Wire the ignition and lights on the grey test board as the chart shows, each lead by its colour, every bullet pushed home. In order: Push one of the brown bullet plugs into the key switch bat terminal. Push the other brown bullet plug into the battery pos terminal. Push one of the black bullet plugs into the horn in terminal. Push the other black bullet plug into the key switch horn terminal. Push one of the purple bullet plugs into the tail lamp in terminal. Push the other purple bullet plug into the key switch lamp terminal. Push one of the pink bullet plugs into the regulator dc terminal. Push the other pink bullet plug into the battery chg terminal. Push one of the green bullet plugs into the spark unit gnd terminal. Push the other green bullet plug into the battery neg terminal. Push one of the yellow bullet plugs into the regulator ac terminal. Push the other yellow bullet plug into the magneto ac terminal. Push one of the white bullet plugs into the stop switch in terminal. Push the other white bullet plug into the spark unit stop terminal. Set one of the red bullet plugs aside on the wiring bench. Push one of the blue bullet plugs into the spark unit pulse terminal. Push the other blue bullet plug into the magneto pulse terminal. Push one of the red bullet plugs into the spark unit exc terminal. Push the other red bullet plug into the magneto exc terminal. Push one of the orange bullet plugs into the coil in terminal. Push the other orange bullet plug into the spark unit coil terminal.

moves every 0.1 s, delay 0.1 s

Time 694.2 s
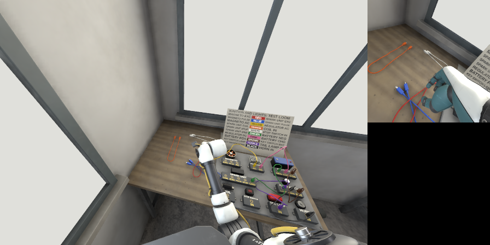C539 R527662364479598498511504599013t515528624i515567626m507544574r490540566l479539559e540638265

B471464571
B470462575
B469459579
B468460577
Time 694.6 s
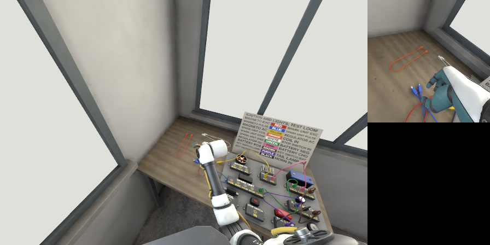C540 R528662360479598497511505599013t515528624i515567626m507544574r490540566l479539559e543638258

B468460577
B468460579
B469460579
B469460579
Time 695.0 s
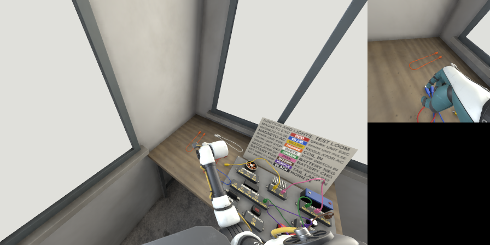C540 R527662360479598498511504599013t515528624i515567626m507544574r490540566l479539559e541639259

B469461577
B470462575
B471464571
B472466567
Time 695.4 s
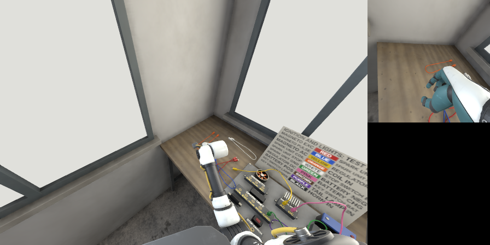C540 R527662360479598498511504599013t515528624i515567626m507544574r490540566l479539559e541639259

B474468562
B476470559
B478473553
B480476547
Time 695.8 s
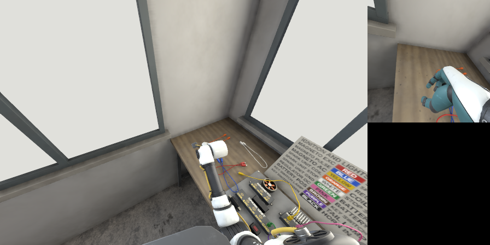C540 R526662361479598498511504599013t515528624i515567626m507544574r490540566l479539559e538639260

B483480541
B486483534
B489487526
B491490520
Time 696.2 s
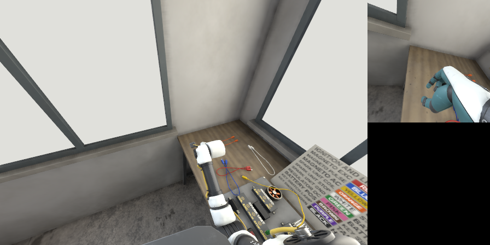C540 R523662361479598498511504599013t515528624i515567626m507544574r490540566l479539559e534639260

B495494513
hold
hold
hold
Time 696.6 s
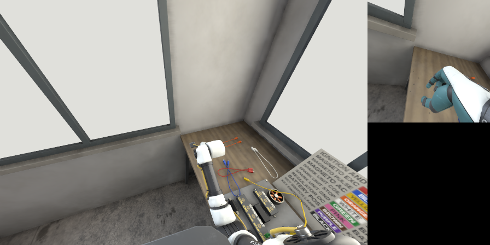C540 R523662361479598498511504599013t515528624i515567626m507544574r490540566l479539559e534639260

hold
hold
hold
hold
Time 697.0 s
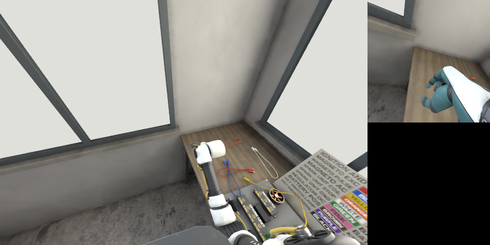C540 R523662361479598498511504599013t515528624i515567626m507544574r490540566l479539559e534639260

R502499500500497499500
R505498501500493497500
R511496504500487495500
R515495505500481493500
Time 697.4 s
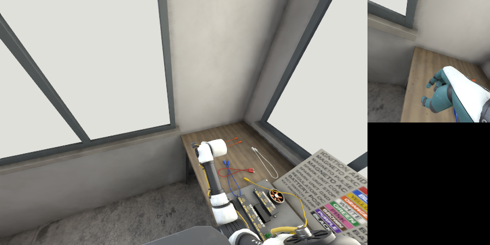C540 R525661362482598497506504600013t515528624i515567626m507544574r490540566l479539559e536638261

R522494505501474491500
R526493504503469489500
R530492502504466489500
R532492499506464489500
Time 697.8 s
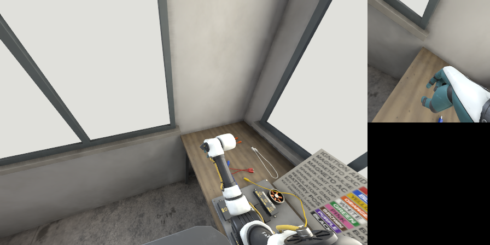C540 R535659364496600495470504595013t515528624i515567626m507544574r490540566l479539559e548636267

R534494495507463489500
R534495492508463490500
R534496490509463492500
R534496488509464493500
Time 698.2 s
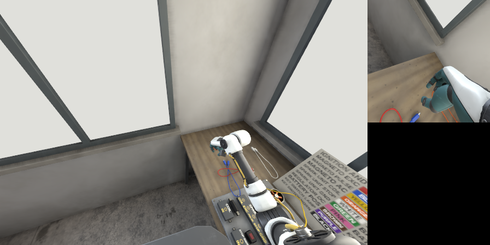C540 R549656363511599506429504570013t515528624i515567626m507544574r490540566l479539559e569629267

R534497485510465495500
R532498484510467496500
R532499483509468498500
R531499483508470499500
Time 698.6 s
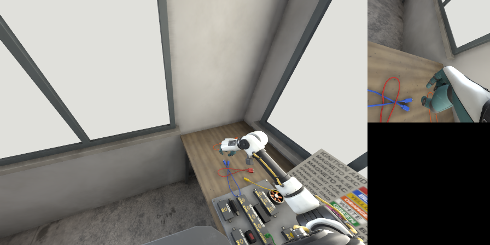C540 R562655358511596525405504530013t515528624i515567626m507544574r490540566l479539559e593614263

R530499482508472500500
R530500480508473500500
R529500478508474501500
R528499477507474502500
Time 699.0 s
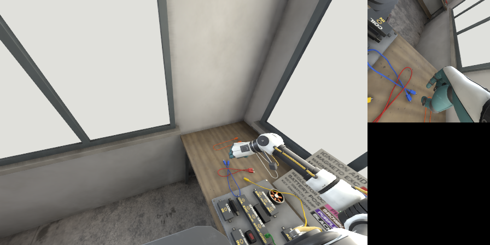C540 R573655352500593537400503492013t515528624i515567626m507544574r490540566l479539559e608595260

R528500475507474502500
R528501472506474503500
R529502468506473504500
R528502466505474504500
